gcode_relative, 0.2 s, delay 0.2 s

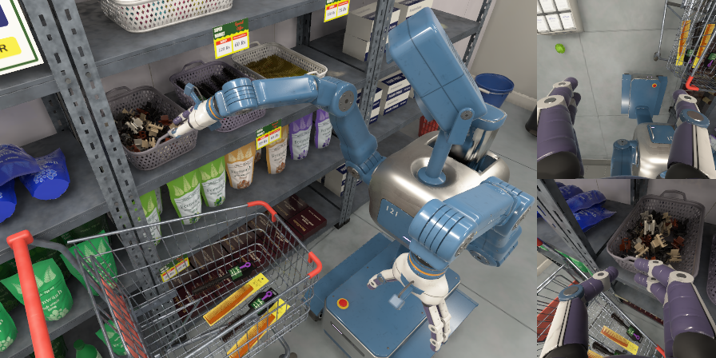R 625 -470 1117, 41 -72 -57, -87 -49 0, 21, tips 0 -20 145, 12 18 146, -12 18 146. L 550 225 1041, 0 0 -100, 0 -100 0, 126, tips 0 75 145, 12 -74 147, -12 -74 147. Camera 973 342 1706, -47 -57 -68, -77 64 0

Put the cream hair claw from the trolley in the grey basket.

T1 G91 G1 X0.0 Y0.0 Z0.0 A0.0 B0.0 C0.0 S21.5
